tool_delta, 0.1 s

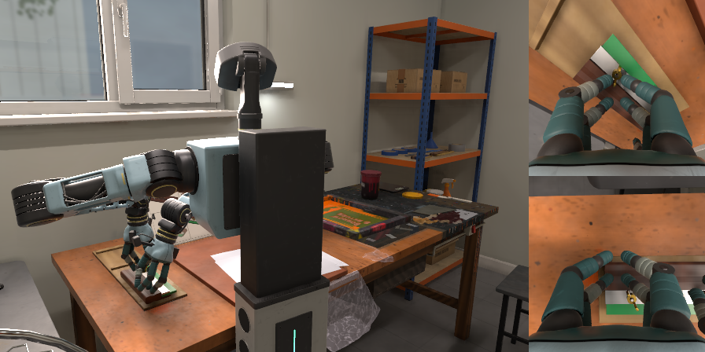R -331 521 981, -37 88 -30, -62 0 78, 9, tips 19 -13 131, 19 13 131, -19 14 131, -19 -13 131. L -384 514 1106, 0 100 0, 99 0 -11, 9, tips 19 13 131, 19 -13 131, -19 -13 131, -19 13 131. Base. Camera 574, 0 21 98, 100 0 0

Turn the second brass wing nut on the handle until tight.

R497501506500500500499t500500500i500499500m500509504r500491503 L504512498500500421501t500500500i500500500m500499500r500500500 B500500500
